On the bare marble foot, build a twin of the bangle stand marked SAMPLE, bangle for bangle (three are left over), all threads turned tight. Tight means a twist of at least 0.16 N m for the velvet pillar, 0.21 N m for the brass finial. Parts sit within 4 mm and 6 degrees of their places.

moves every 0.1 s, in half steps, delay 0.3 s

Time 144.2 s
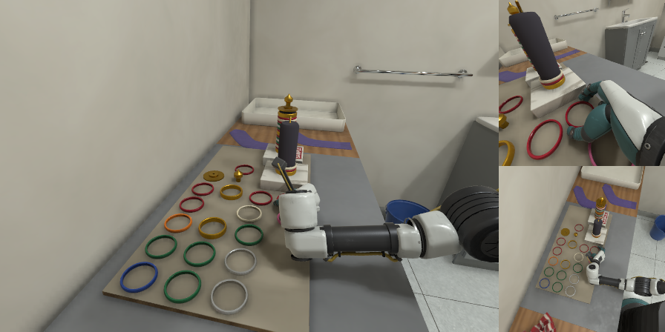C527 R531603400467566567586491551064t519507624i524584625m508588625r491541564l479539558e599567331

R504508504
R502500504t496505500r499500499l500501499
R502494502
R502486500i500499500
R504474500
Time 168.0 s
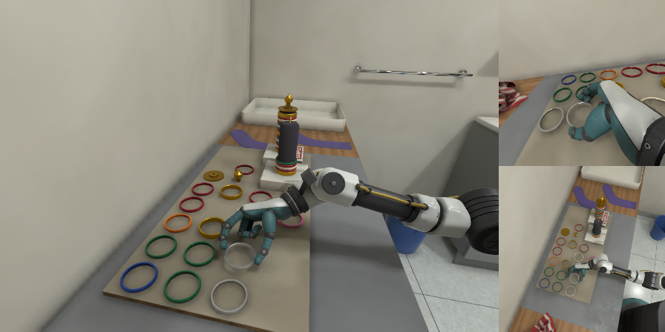C527 R498598345461563432410489542063t516508624i524586626m506587626r490541562l479540556e615574342

R509468512
R517440527500502500500
R529414553500504500500
R537410566500504500500
R540408578500504500500
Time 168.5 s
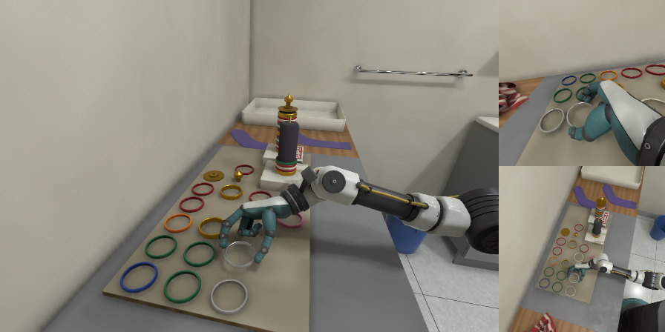C527 R498597346461563432410490542063t516508624i524586626m506587626r490541562l479540556e615574342

R538410582500504500500
R536410586500506500500
R536410586500506500500
R536410586
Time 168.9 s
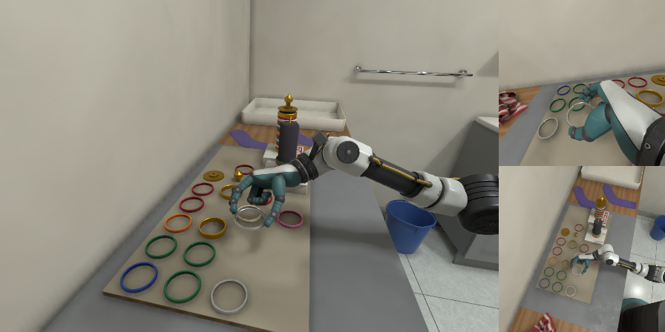C527 R504581358459563433411489544063t516508624i524586626m506587626r490541562l479540556e620571354

R534410588500504500500
R534412590500506500500
R535414592500506500500
R537418594500506500500
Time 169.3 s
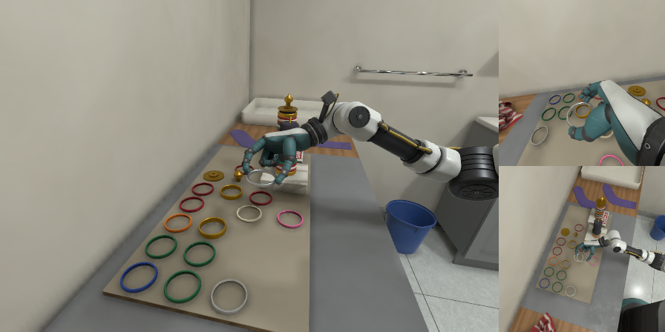C527 R511563376457563435413490548063t516508624i524586626m506587626r490541562l479540556e628559375

R537418596
R539426598500506502500
R543432600500506502500
R547444604502506500500
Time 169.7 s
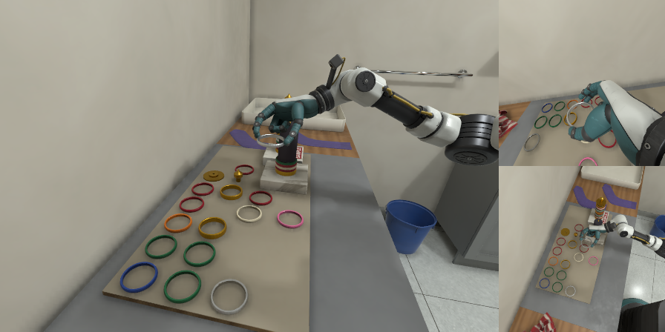C527 R517548394455563437415490551063t516508624i524586626m506587626r490541562l479540556e634544388

R551458606500506500500
R553484604500506500500
R551514596500506500500
R537542568
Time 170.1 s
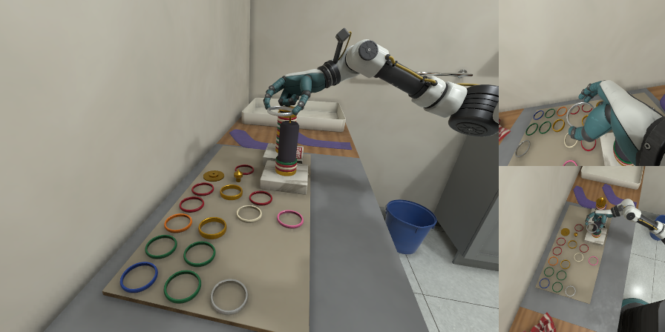C527 R523538411453563438416489554063t516508624i524586626m506587626r490541562l479540556e637534394

R524556539
R511542511
hold
R502498496502502500500
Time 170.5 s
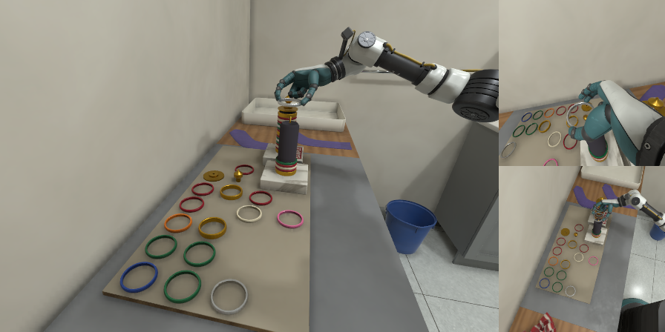C527 R532539430450563440418489556063t516508624i524586626m506587626r490541562l479540556e639528397

hold
hold
hold
R502516498
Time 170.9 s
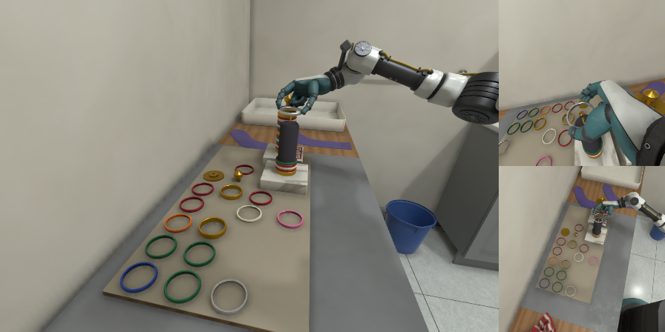C527 R533545432450563440418489556063t516508624i524586626m506587626r490541562l479540556e640529397

R502534498
R502542496
R502534496
R502528496
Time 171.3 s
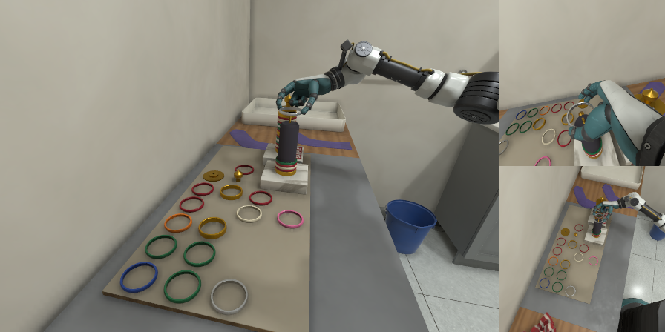C527 R533546432450563440418489557063t516508624i524586626m506587626r490541562l479540556e640530396

R504528496
R502532496
R502536498
R502548498
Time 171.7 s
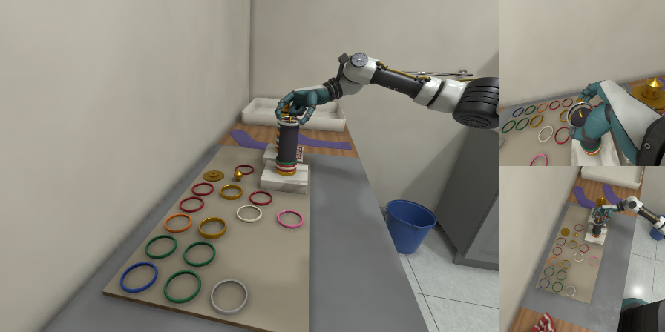C527 R533553432450563440418489557063t516508624i524586626m506587626r490541562l479540556e640532396

R502556498500500500500
R502564496
R502564496
R502564496
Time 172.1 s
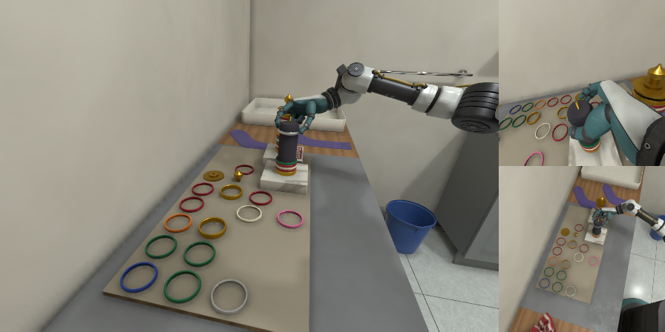C527 R533560432450563440418489557063t516508624i524586626m506587626r490541562l479540556e638535394

R502562496
R502550496
R502536496
R502516496t500501500m500499500
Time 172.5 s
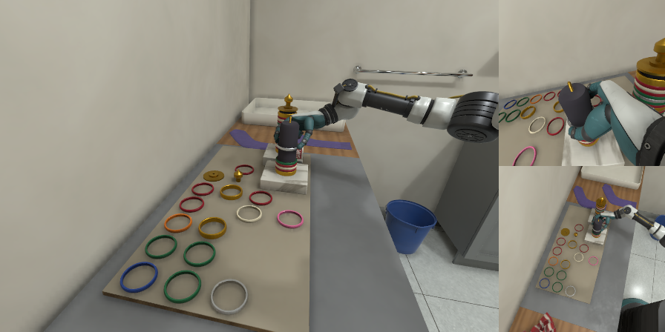C527 R533573432450563440418489557063t516508624i524586626m506587626r490541562l479540556e635539392

Rt500499500i500501500m500501500
Rt500496500i500504500m500503500
Rt500494500i500506500m500506500
Rt500494500m500505500r500500502l500500502
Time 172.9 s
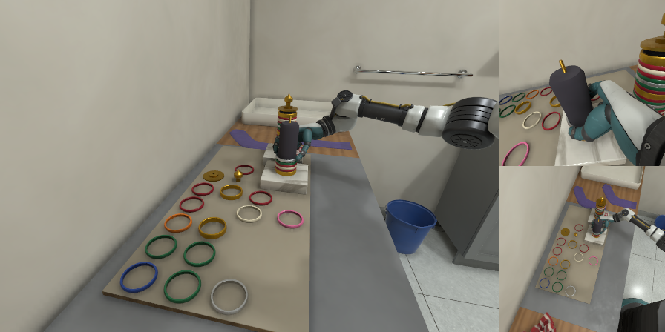C527 R533582432450563440418490557064t516508624i524586626m506587626r490541562l479540556e632542389

Rt499496500i500503500
hold
Rr500500502l500500502
hold
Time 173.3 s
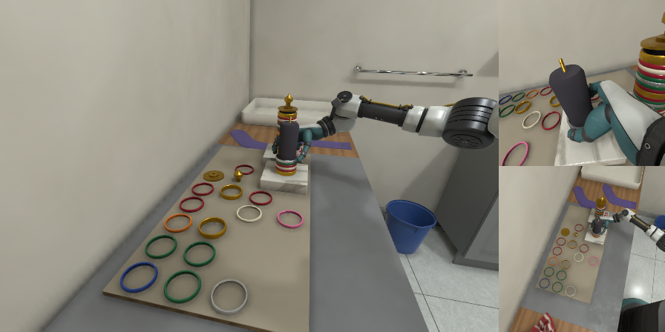C527 R533582432450563440418489557075t516502624i524591626m506592626r490541563l479539557e632542389

Rr500499501
hold
Rt500501500
hold
hold
hold
R504494496
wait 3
R515478513t500502500
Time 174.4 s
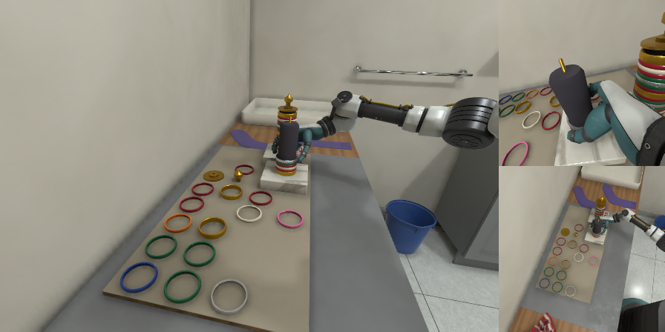C527 R533582432450563440418489557076t515501624i524592626m506593626r490540566l479539560e632542389

R529458529500502500500t500501500i500499500m500499500
R542430544500506500500
R546412542502508500500
R542390532502512500500
R531380515502514500500
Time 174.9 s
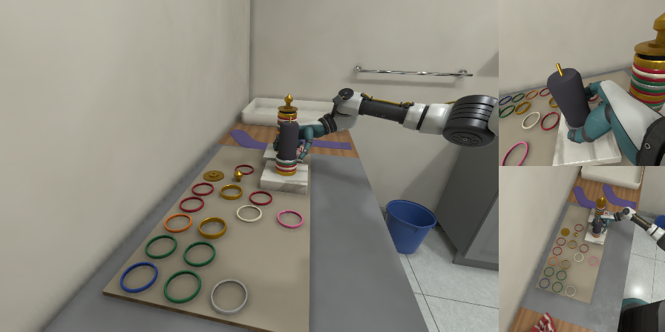C527 R535579435450563440419490557075t515502624i524592626m506593626r490540566l479539560e633540391

R505380486500516498500
R480386461500516498500
R457410438502516498500
R442432425502516498500
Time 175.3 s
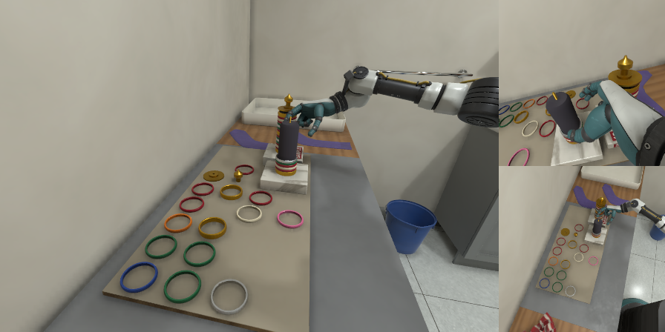C527 R542558442446564445424489564074t515502624i524591626m506592626r490540566l479539560e648525399

R434456419500514500500
R430468417500514500500
R426482416500514500500
R422490410502514498500
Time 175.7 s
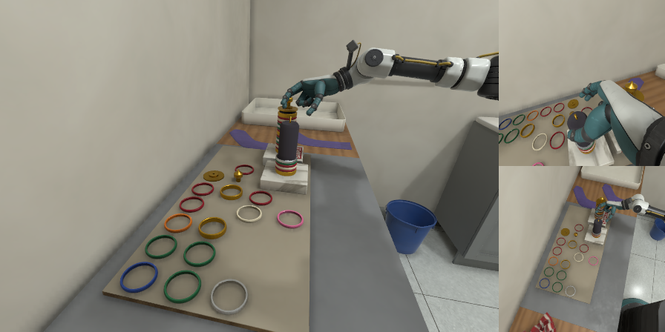C527 R536544433442566451429490570074t515502624i524591626m506592626r490540566l479539560e652518400

R417502406502512498500
R417510404502512498500
R419520402502512498500
R423526402502510498500
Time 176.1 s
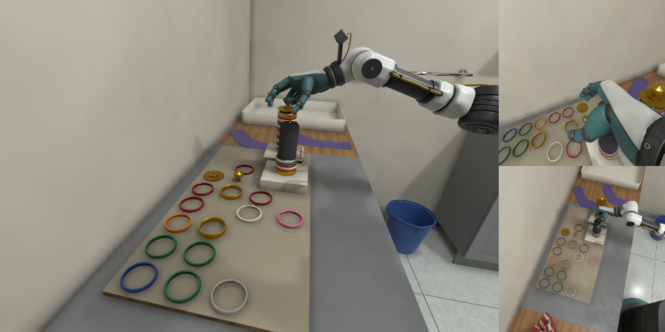C527 R520540416438566457436490577074t515502624i524591626m506592626r490540566l479539560e634543389

R425532402502510498500
R429538405502510498500
R431544405502510498500
R433550405504508498500
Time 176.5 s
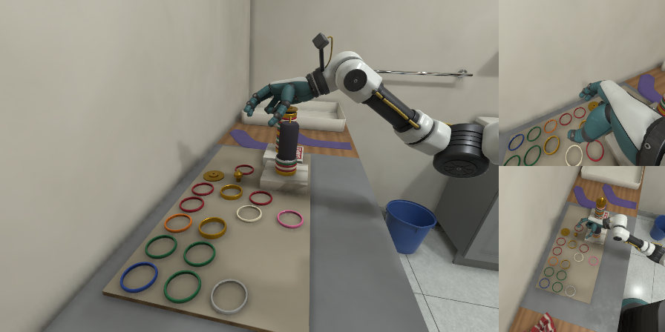C527 R505544398437567462442491581074t515502624i524591626m506592626r490540566l479539560e613558369

R437554407504508498500
R443560409502508498500
R448566410502508498500
R452574412502508498500
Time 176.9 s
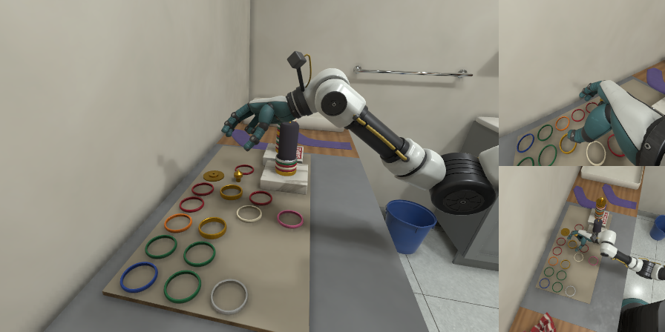C527 R494552383436569466446491584074t515502624i524591626m506592626r490540566l479539560e603562352

R456578414502508498500
R462586420502508498500
R468592427502508498500
R475600439502508498500
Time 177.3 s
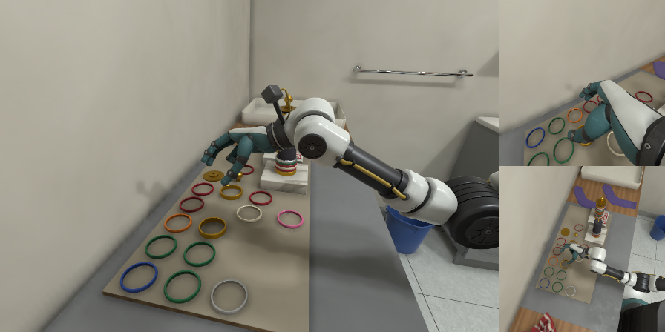C527 R482567365435570471451490586074t515502624i524591626m506592626r490540566l479539560e596565329

R484594455
R493586472500506500500
R499560486500504500500
R502532494
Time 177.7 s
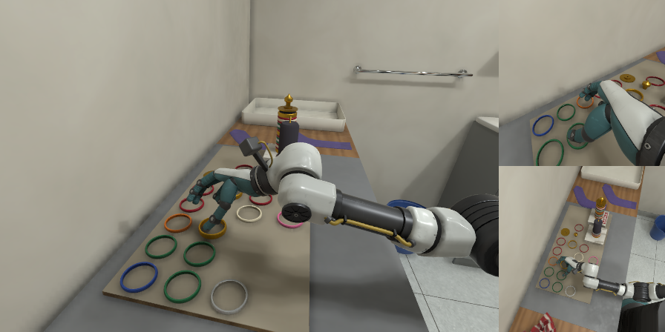C527 R477582353435572474454490588074t515502624i524591626m506592626r490540566l479539560e595565321

hold
R502496498
hold
hold
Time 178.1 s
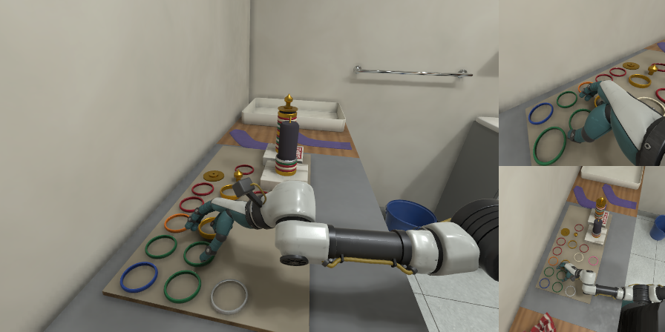C527 R476595350435572476456490590074t515502624i524591626m506592626r490540566l479539560e596565319

hold
hold
hold
R500496500
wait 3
R502510500
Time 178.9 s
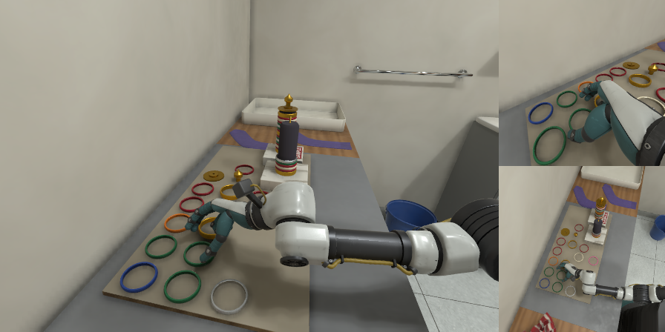C527 R475595350435572476456490590074t515502624i524591626m506592626r490540566l479539560e595565319

R502524500
R504534500
R502532500t500506500i500496500m500495500
R502530500
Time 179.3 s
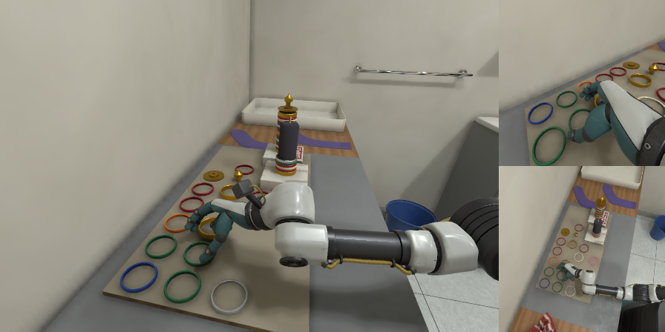C527 R475597350435572476456490589074t515502624i524591626m506592626r490540566l479539560e595565319

R502526500i500496500m500495500
R502518498t499505500i500496500m500495500
Rt497502501i500501500m500500499
R502516496t497505501i500499500m500497500r500500499l500500499
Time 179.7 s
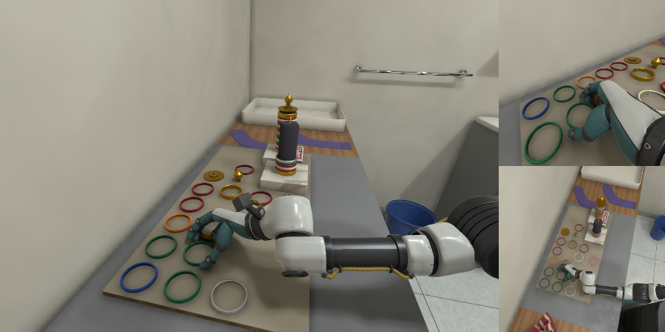C527 R475603350434571476456490589067t518505624i524587626m506587626r490540565l479539560e595564321

Rt497506500r500501498l500500498
Rl500500497
Rr500501498
Rr500500498
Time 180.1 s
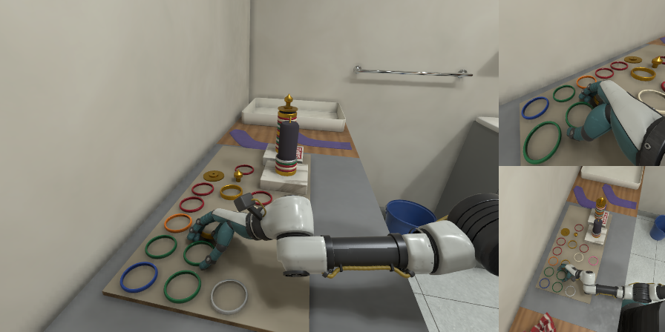C527 R476603351434571475456491589066t519506625i524586626m507587625r490540565l478539559e594564321

R500512496
R500506496
R500498496t496505500
R500490496
R500480496
